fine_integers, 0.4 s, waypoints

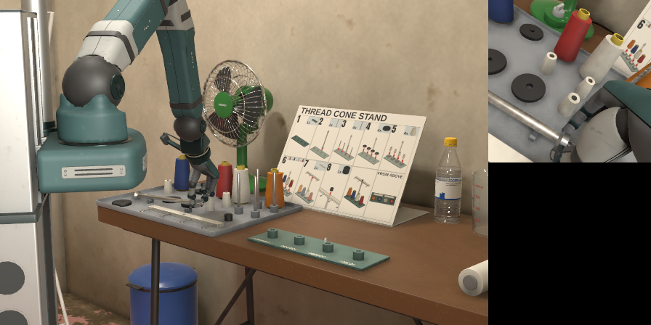R 300 440 781, -27 7 -96, 79 59 -18, 7, tips 15 31 124, 15 63 125, 6 44 69. Base. Camera 114 -1384 1233, 17 97 -19, 99 -17 0
29957,43951,78103,-13074,-25448,858,732,1519,3092,12428,1525,6286,12501,616,4362,6887,0,0,0

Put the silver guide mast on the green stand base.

28325,45900,86548,-12811,-25260,-1352,0,1647,3959,12204,1647,5396,12290,619,4365,6452,0,0,-6
